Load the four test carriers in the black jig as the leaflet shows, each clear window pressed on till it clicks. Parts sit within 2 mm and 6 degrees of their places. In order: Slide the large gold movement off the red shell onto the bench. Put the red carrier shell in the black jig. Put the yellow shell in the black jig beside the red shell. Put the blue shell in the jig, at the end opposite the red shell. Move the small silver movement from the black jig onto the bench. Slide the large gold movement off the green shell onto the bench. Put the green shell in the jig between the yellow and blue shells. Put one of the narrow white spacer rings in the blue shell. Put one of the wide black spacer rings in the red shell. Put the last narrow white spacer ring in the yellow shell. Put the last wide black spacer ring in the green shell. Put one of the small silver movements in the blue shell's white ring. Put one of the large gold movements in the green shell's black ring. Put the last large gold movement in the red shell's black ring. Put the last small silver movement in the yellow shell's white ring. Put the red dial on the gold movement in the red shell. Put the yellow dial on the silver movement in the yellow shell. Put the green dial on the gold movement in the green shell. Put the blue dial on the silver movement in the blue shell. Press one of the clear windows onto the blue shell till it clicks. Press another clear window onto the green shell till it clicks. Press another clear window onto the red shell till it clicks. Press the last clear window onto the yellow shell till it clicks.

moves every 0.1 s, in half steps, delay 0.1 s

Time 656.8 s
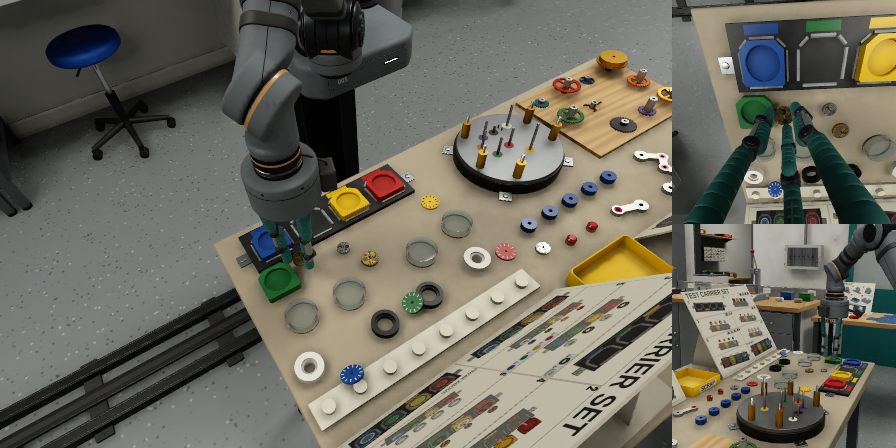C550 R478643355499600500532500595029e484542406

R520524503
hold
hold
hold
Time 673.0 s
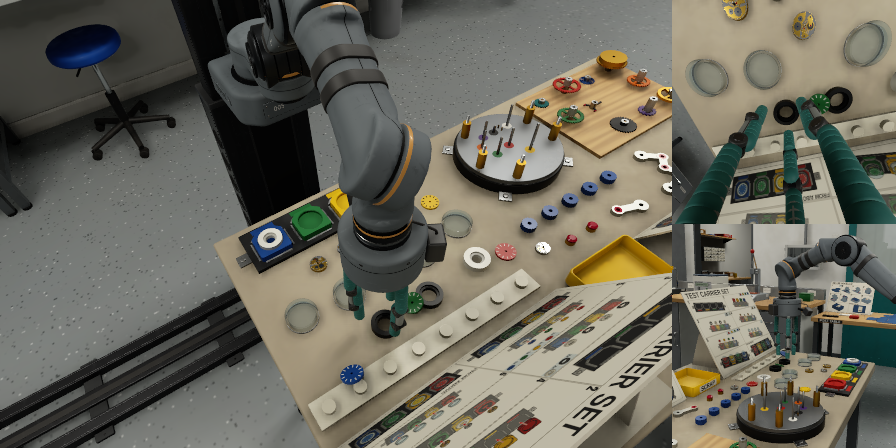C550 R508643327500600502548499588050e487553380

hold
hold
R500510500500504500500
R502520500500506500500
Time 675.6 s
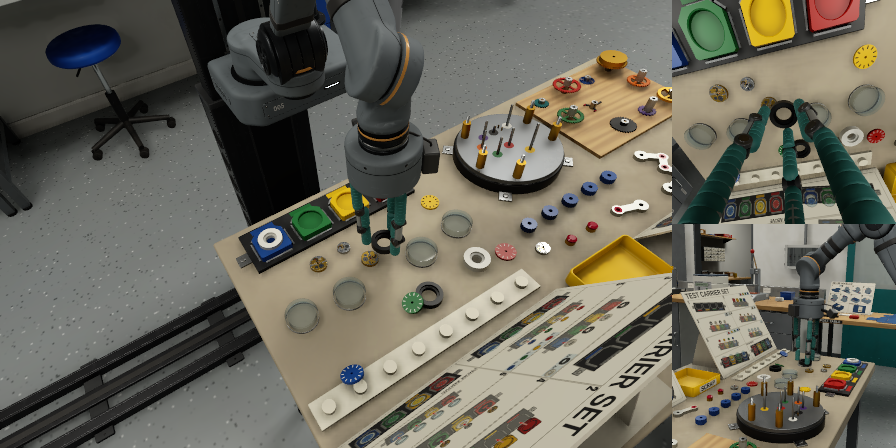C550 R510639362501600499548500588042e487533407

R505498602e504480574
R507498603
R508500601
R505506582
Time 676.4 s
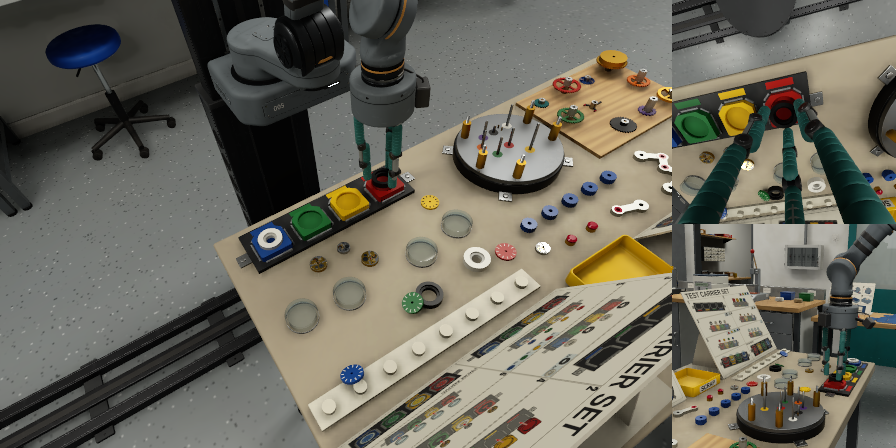C550 R512641398501600500548500588042e486527433

hold
hold
R502504500
R502510500
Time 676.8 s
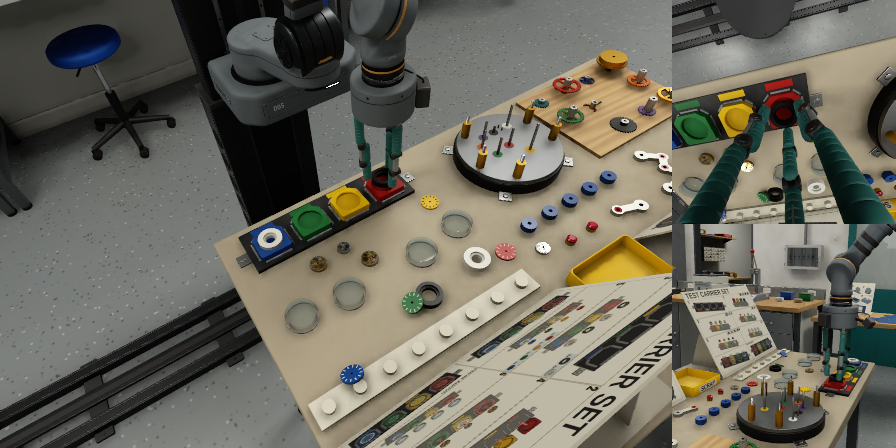C550 R512641398501600500548499588042e486527433

R502516500
R500516500
R500510502
hold
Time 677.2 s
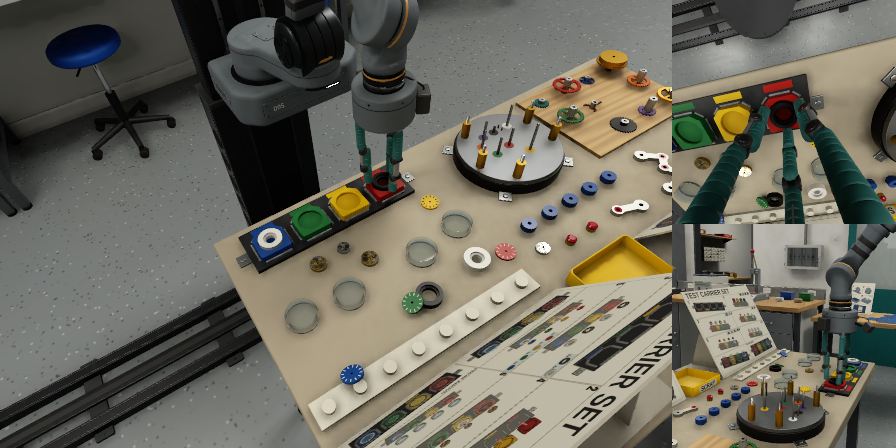C550 R512644398500600501548499588042e488527431

R500500500
hold
hold
R500498498
hold
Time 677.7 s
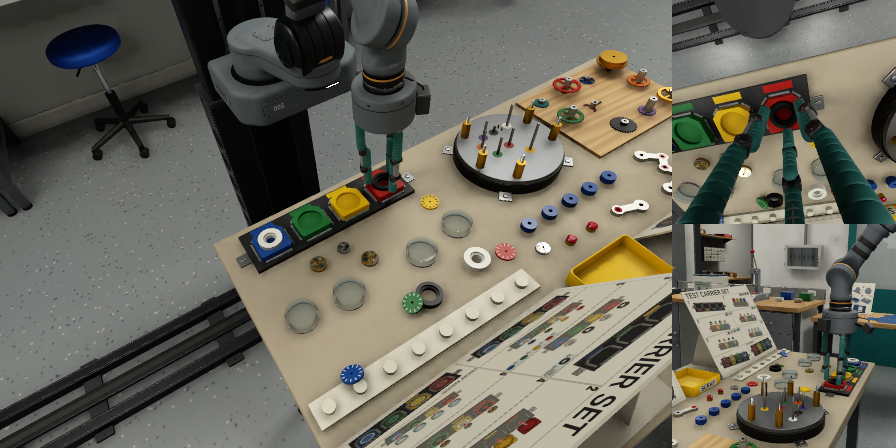C550 R512644398501600501548499588042e488527431

R500500498
hold
hold
hold
R500500500500500500510
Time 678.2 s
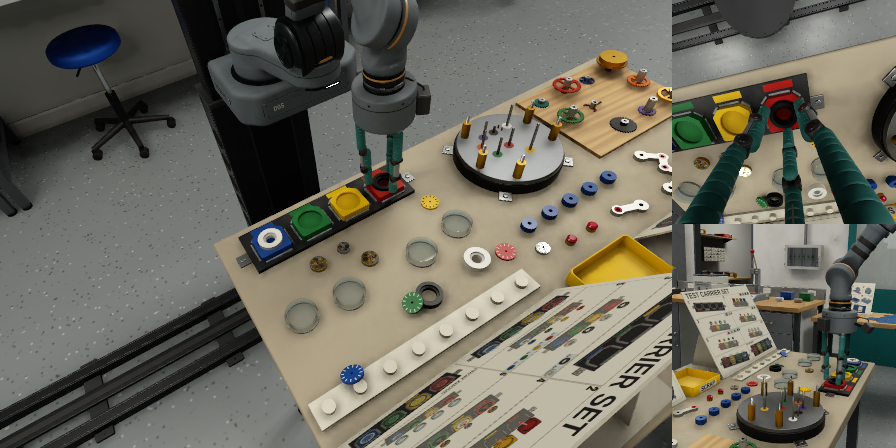C550 R512644398500600500548499588042e488527430

R500500500500500500508
hold
hold
R500494498
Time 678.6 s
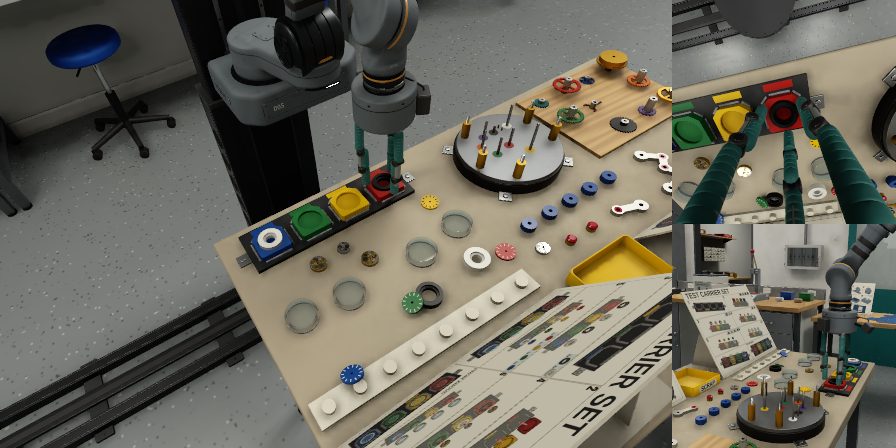C550 R512644398501600500548499588050e488527430

R501482496
R513476482
R535478457
R553488438
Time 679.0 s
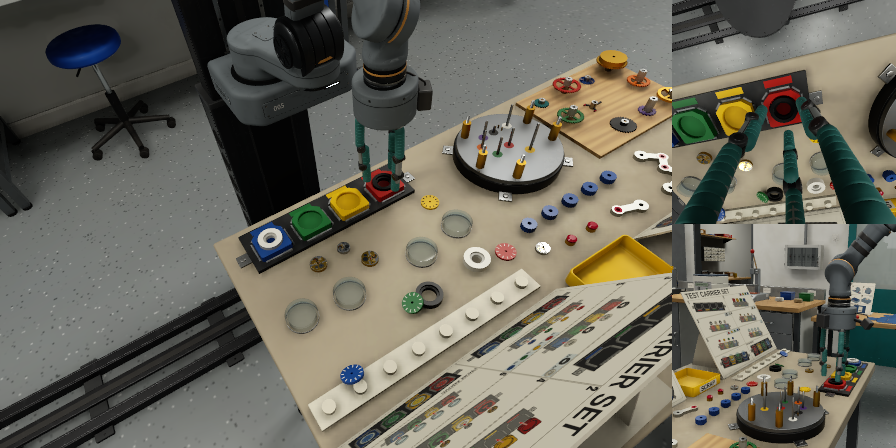C550 R513640396501600500548500588050e488527431

R558498429
R559504427
R559506427
R559506427
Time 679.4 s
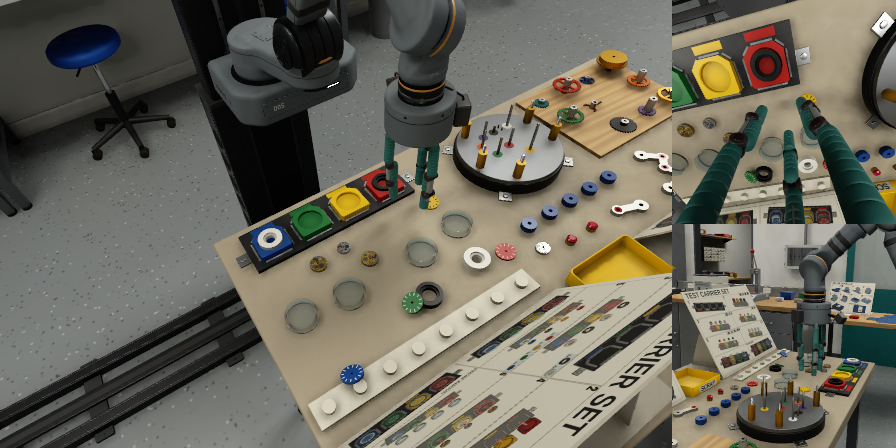C550 R525639382500600501548499588050e496531419

R559506425
R559506425498500498500
R561508427
R553510436
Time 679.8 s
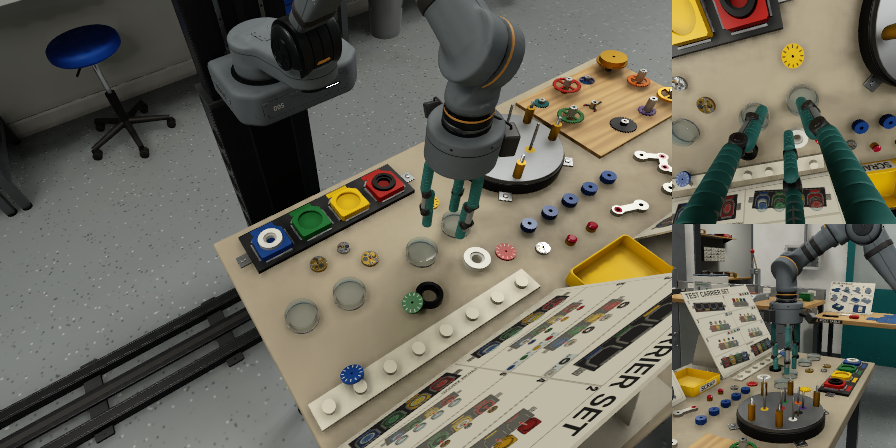C550 R538640366500600502548499588050e506540406

R541516450498500498500
R524514467
R511508486
hold
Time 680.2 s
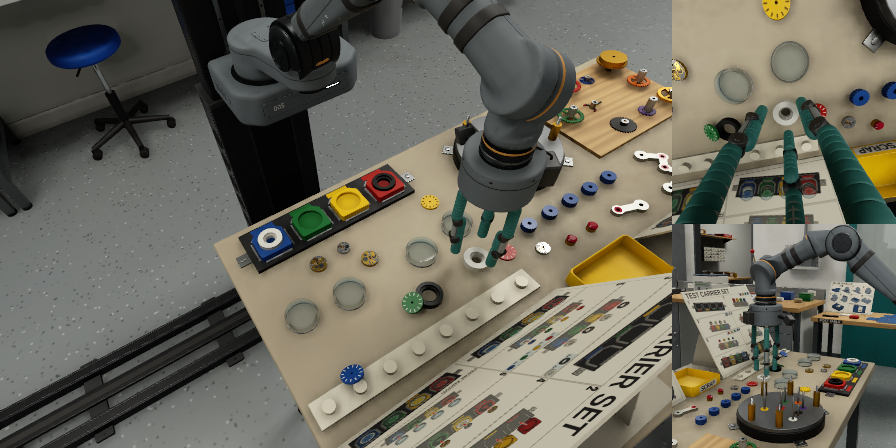C550 R547643355500600502548498588050e512550397

hold
hold
hold
R502510500500504500500
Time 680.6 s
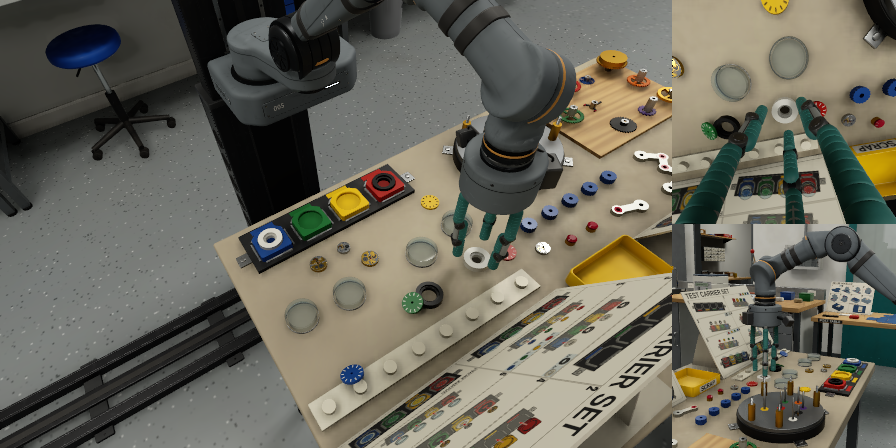C550 R547643354501600501548499588050e512550397

R504518501500508500500
R502520500
R500518500
hold
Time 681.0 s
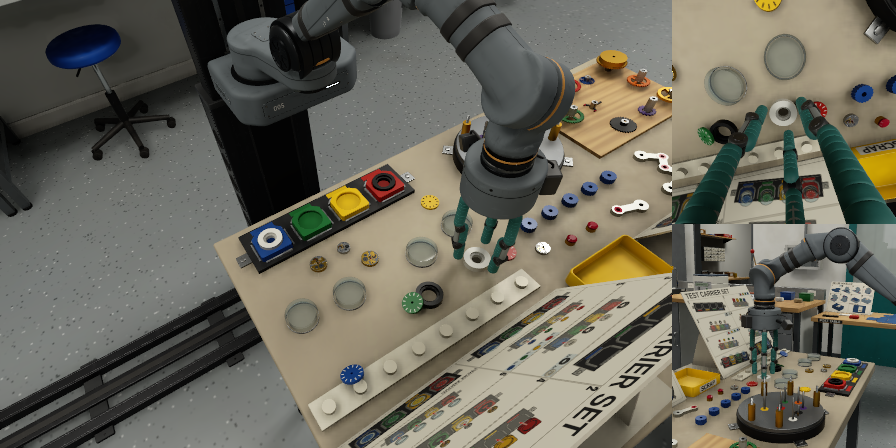C550 R548646355501600501551499586050e513551396

R500502500500500500489
R500500500500496500500
R500500498500492500500
hold
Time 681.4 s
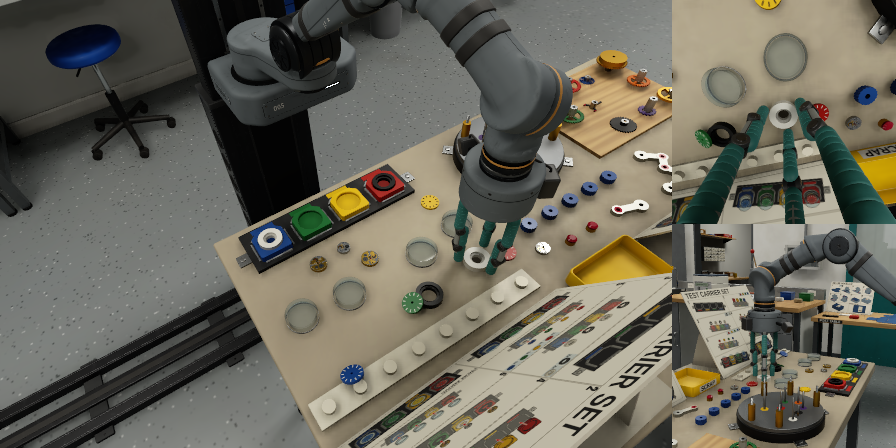C550 R548648355501600501550499586043e513552396

R500500500
R500500502500500500496
hold
R500500500
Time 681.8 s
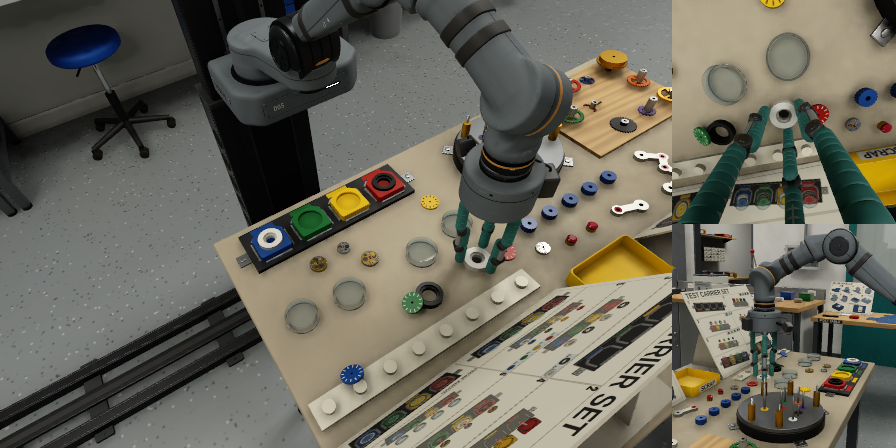C550 R548648354501600501548499588042e513552396

hold
R498494500
R498482502
R480468513
R452460531
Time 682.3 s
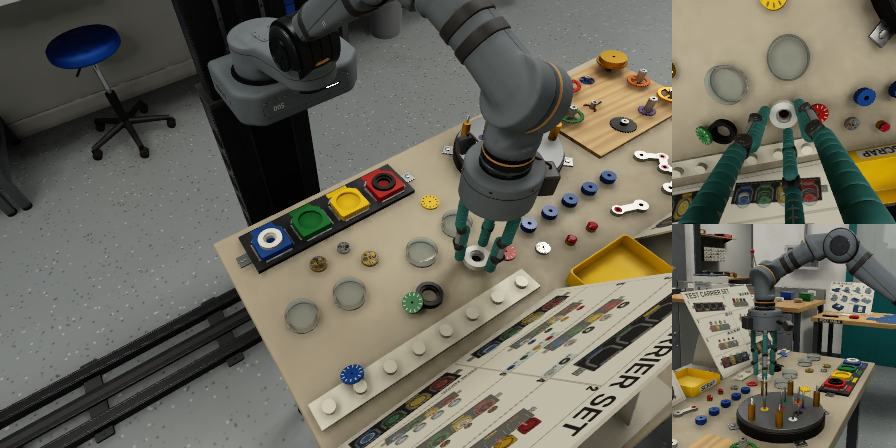C550 R547646355501600501548499588042e512551396

R427466547
R414482555
R410496556
R409500558
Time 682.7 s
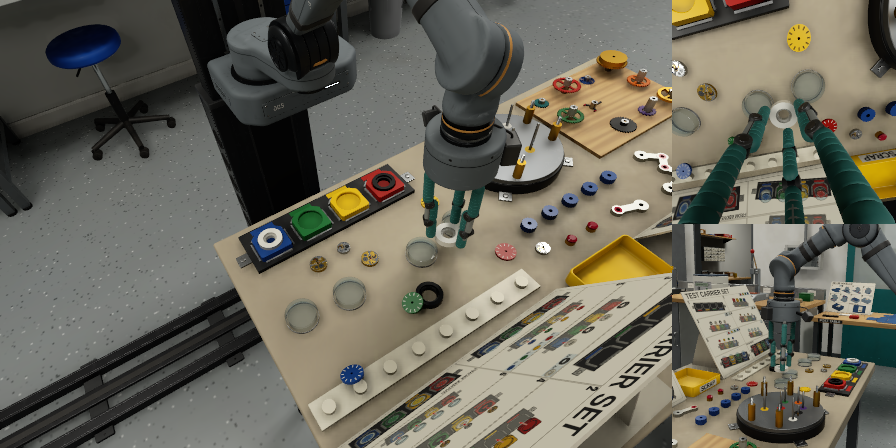C550 R534639363502600500548499588042e502539405

R409498558
R409498558
R409498558
R410498556
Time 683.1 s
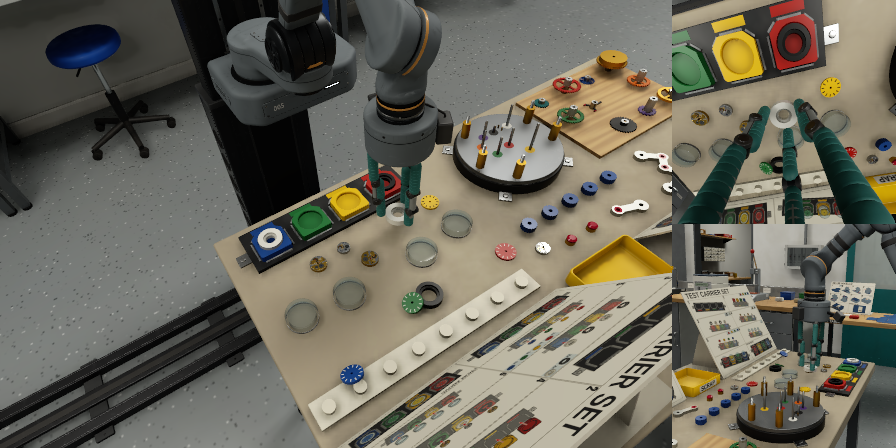C550 R514639375502600500548499588042e489531416

R420504552
R437512540
R460512524
R484506510e501500506
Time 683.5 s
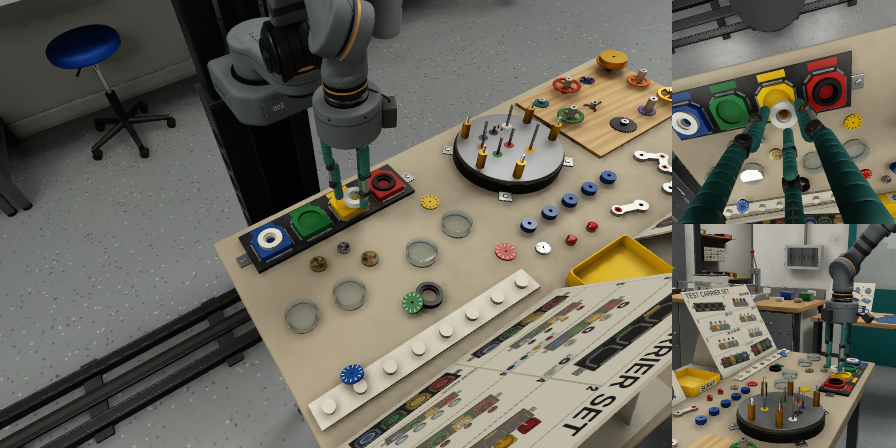C550 R497640386501600500548499588042e479527426

hold
hold
hold
R500504498
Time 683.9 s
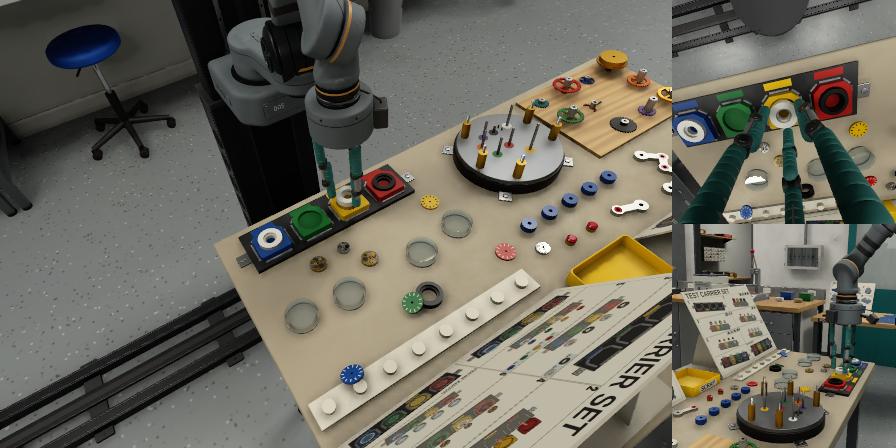C550 R495641388500600501548499588042e479527427

R500510498
R500516500
R500516502
R500510502
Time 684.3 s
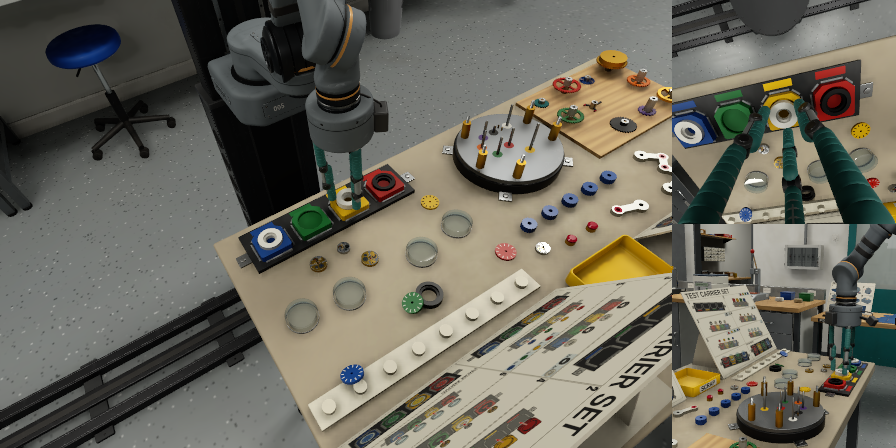C550 R495643387500600501548499588042e480527425

hold
hold
R500502500500500500510
R500502500500500500508
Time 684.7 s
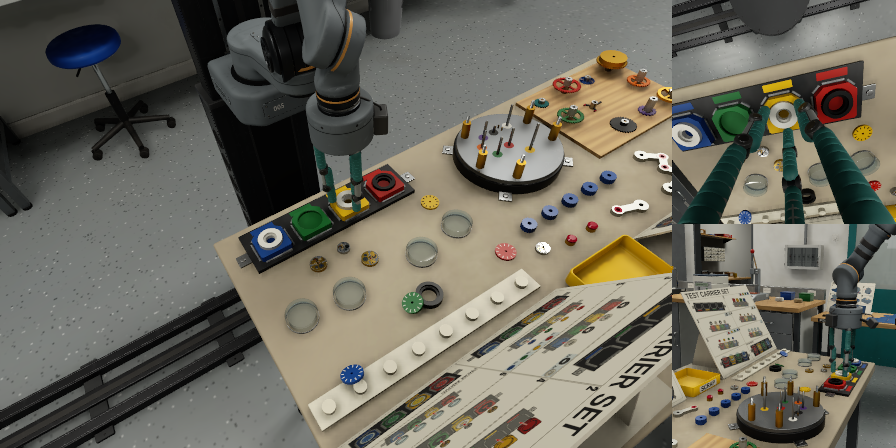C550 R495644387501600501548499588042e480527424

hold
hold
R500494498
R503482496
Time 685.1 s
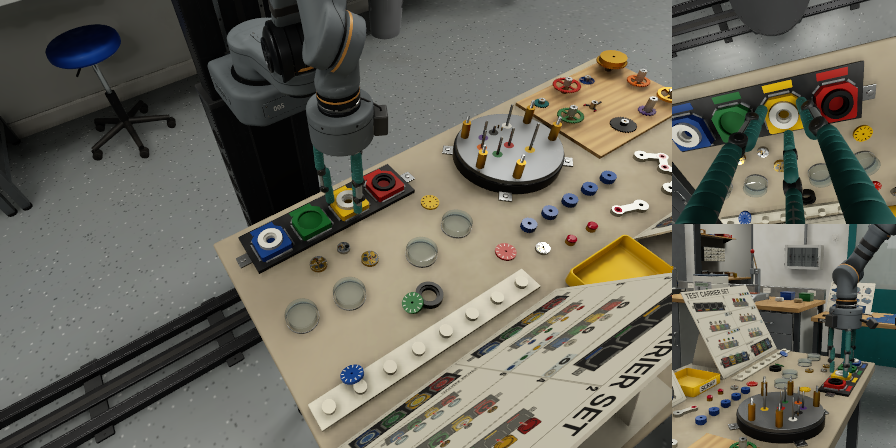C550 R495644388500600501548499588050e480528424

R514476478500504500500
R531476450500512500500
R544486428500518500500
R550496419500520500500
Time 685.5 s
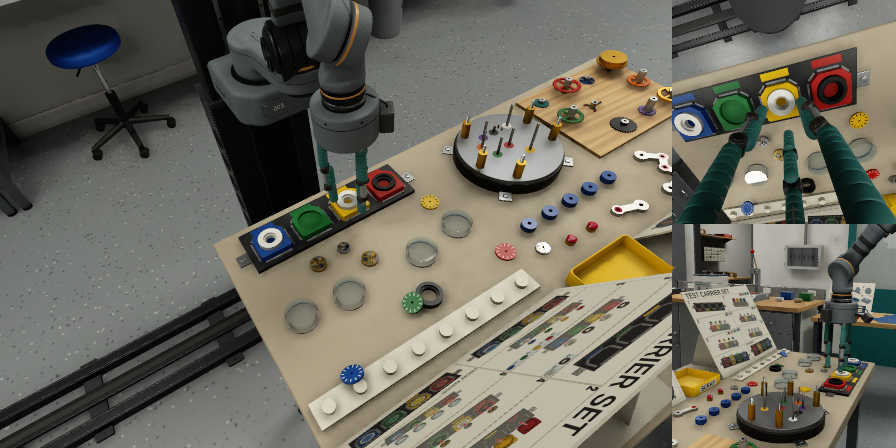C550 R498640382501600501552499586050e481528423

R552504417500524500500
R552506417500526500500
R552506417498526500500
R553504415498526500500
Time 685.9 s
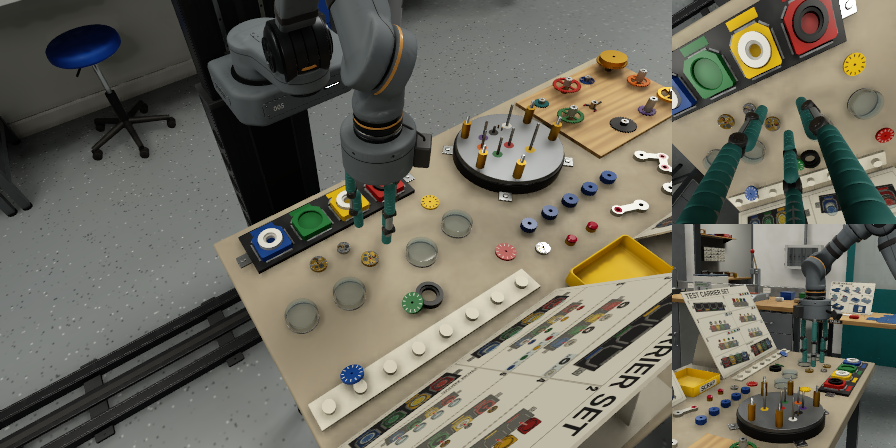C550 R509639365500600502566498575050e489534408

R553504415498526500500
R553506415496526499500
R547510427496524499500
R536516443498520500500
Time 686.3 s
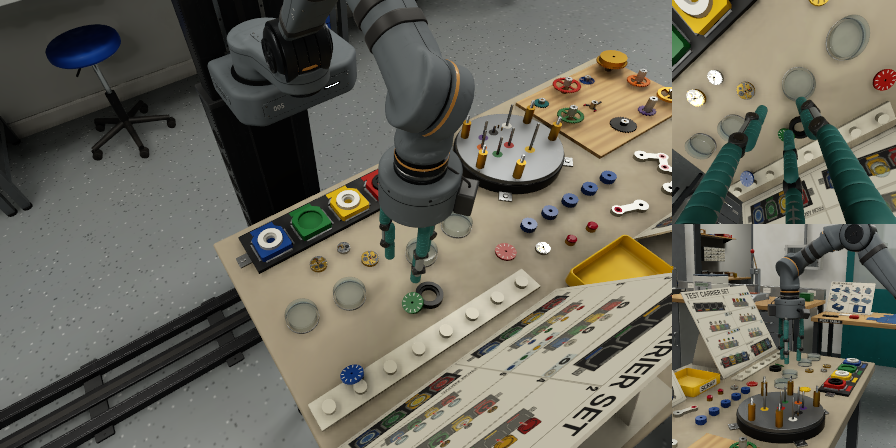C550 R521640347499600502579499561050e497544394

R522514463498514498500
R509508483
hold
hold
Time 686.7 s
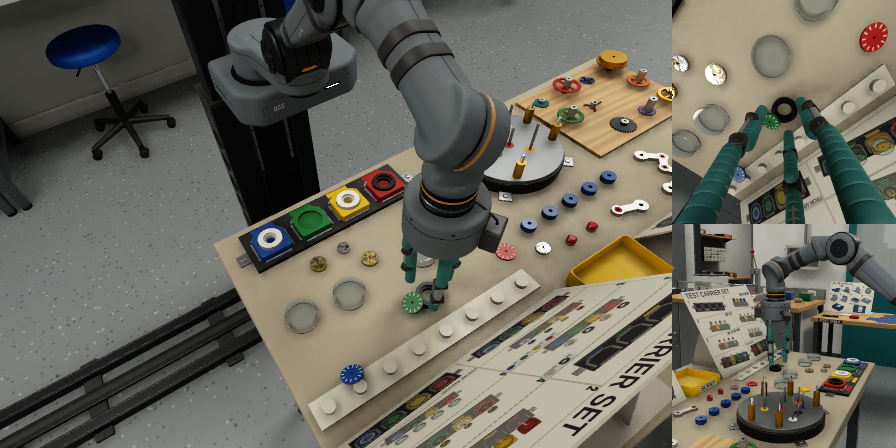C550 R526643338500600502585499552050e500552387

R502498500498500500500
hold
R500500500
R500508500500502500500
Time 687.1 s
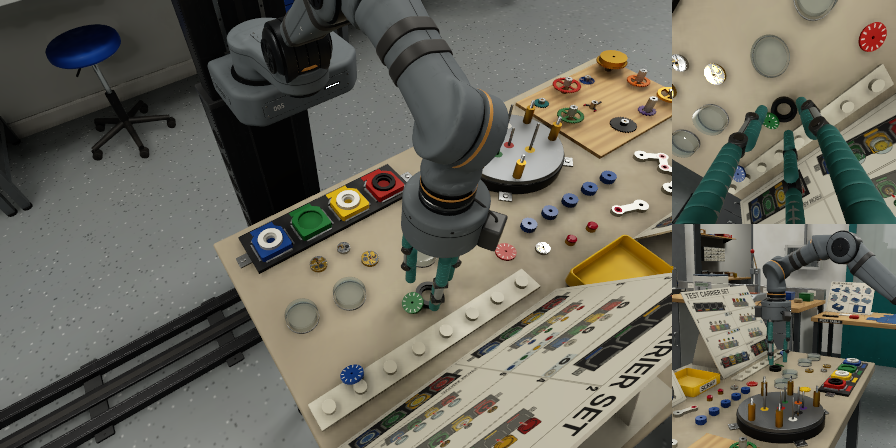C550 R526643339500600501585499552050e500552387

R502518498500506500500
R502522500500506500500
R500520500
R500514500
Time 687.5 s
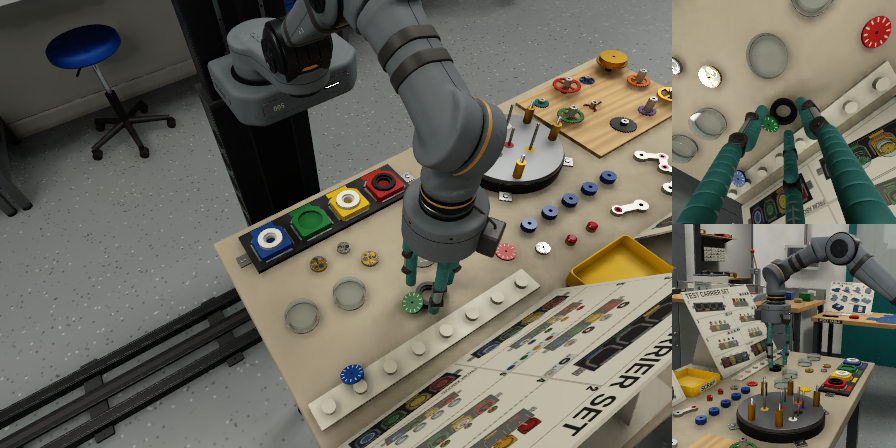C550 R526646338500600501587499549050e501553387

hold
R500500500500498500489
R500500500500494500500
R500500500
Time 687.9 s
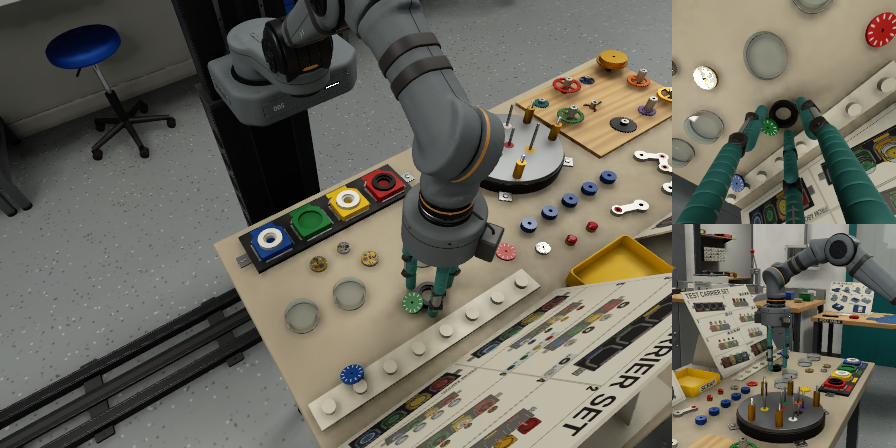C550 R526648338500600501587499550050e501553386

hold
R500500500500498500500
hold
R500500500500500500496
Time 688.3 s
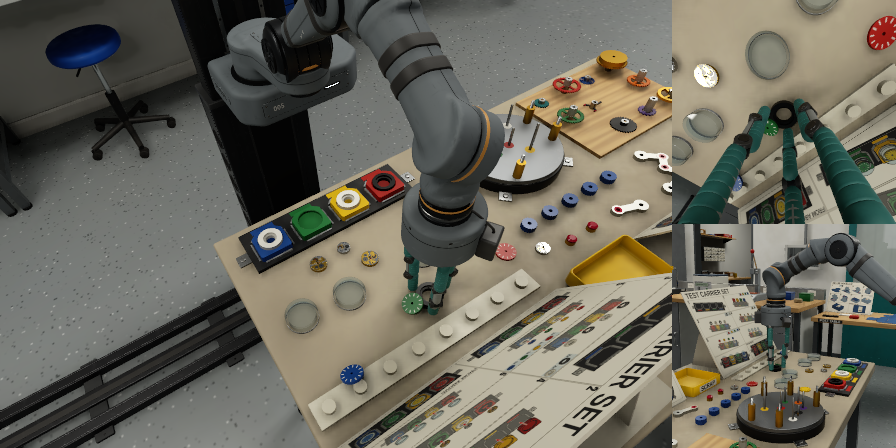C550 R526648338500600501585499552042e501553386

hold
hold
R512498504
R521496506
R515486507
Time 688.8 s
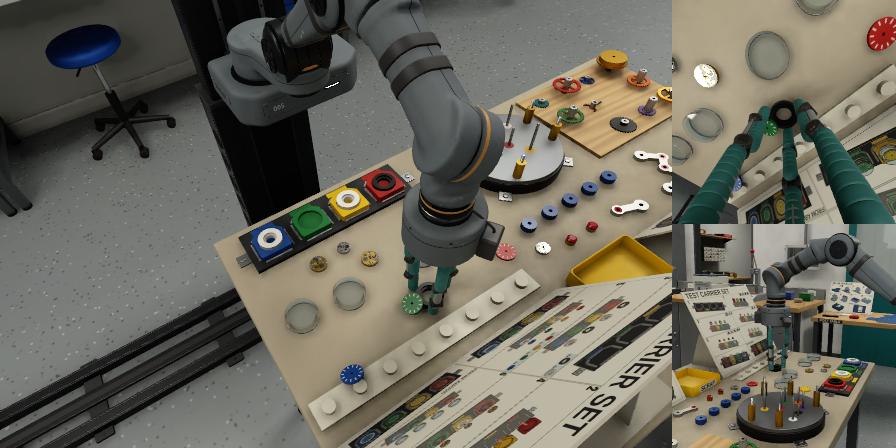C550 R527647339500600501586499552042e501553387

R497474508
R465464525500498498500
R436464544500496500500
R419476560500494500500
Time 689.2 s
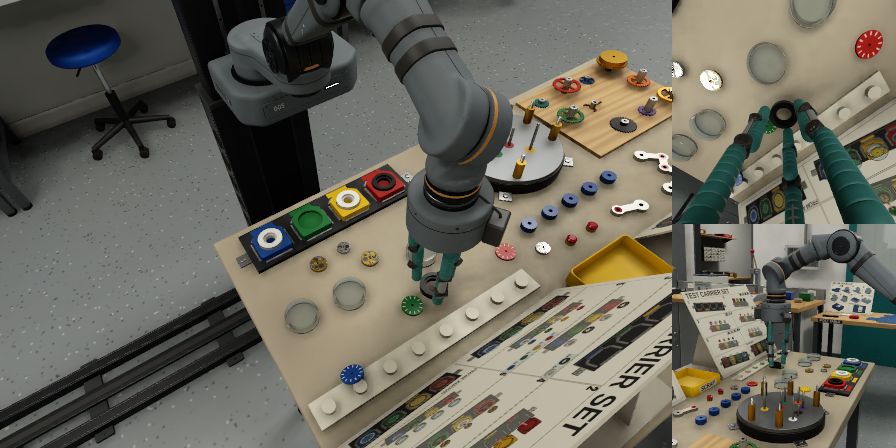C550 R526643341501600501585499553042e500549390

R414490565502492500500
R414498567504490503500
R412500565504490503500
R410500566502492502500
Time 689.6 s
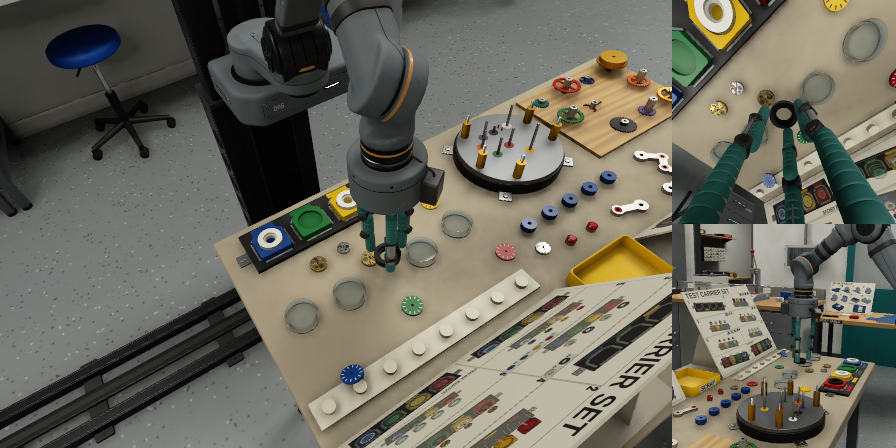C550 R508639355501600500582499557042e488536402

R412498566502492500500
R412498565502492502500
R417500563504492503500
R431506551504492503500
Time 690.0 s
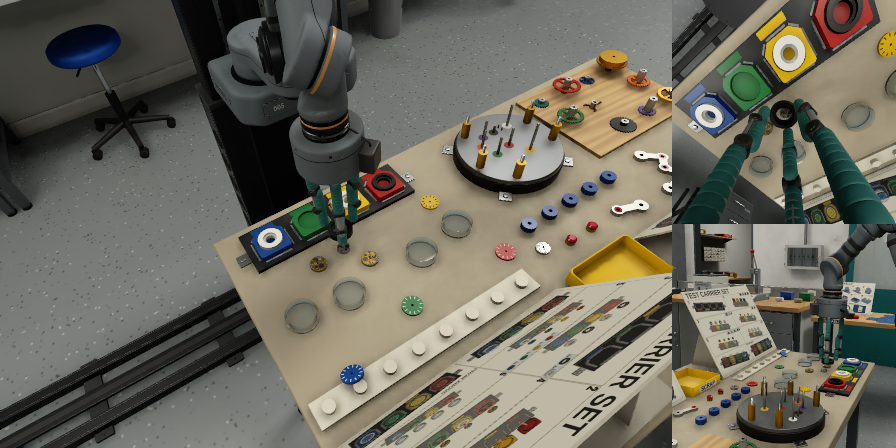C550 R489639369501600499578499562042e477529414

R449512536502494502500
R472510520
R491504507
hold
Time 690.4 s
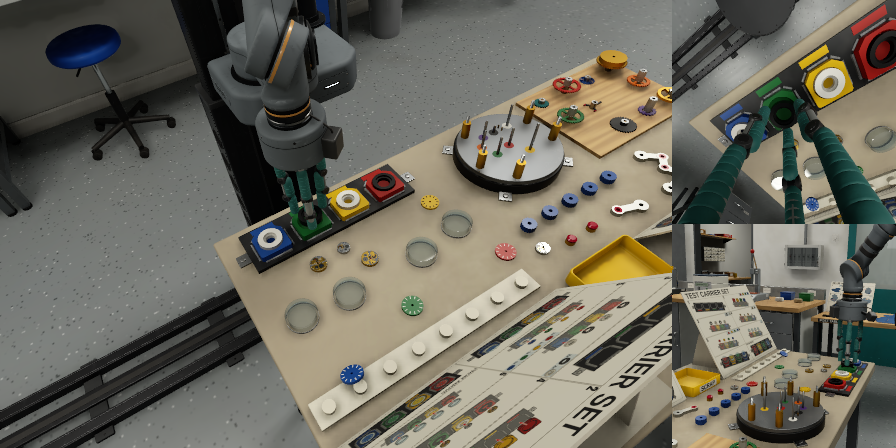C550 R478641377501600500575499566042e472528420

hold
R500506500
R498512500
R498516500
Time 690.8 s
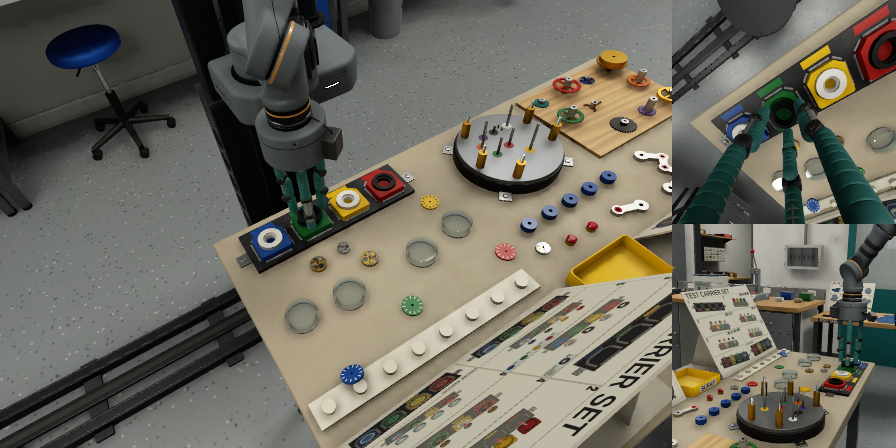C550 R478641377500600501575500566042e472528419

R500516500
R500510500
hold
hold
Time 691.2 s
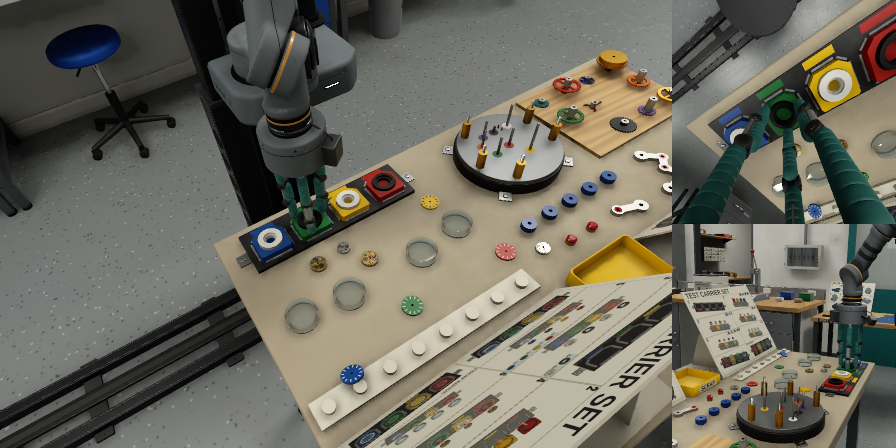C550 R478644377500600501575500566041e472528417

R500504500500498500510
R500504500500498500508
hold
hold
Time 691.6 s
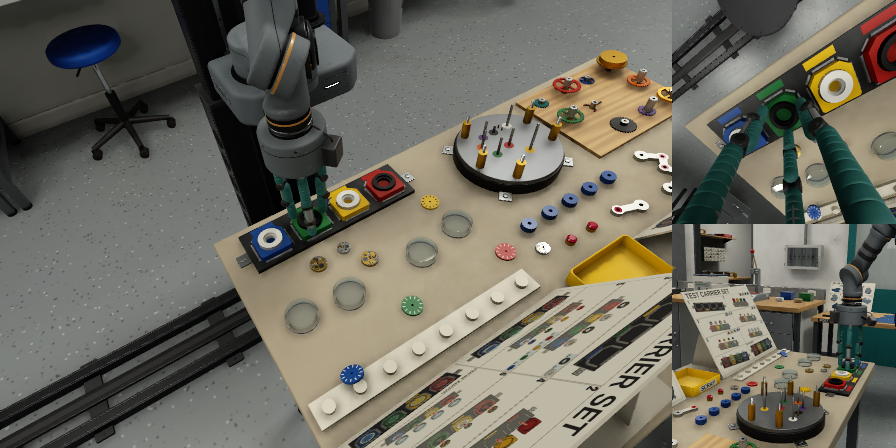C550 R478645377500600501575500566049e472528417

R502494498
R502484498
R514478486
R534476467
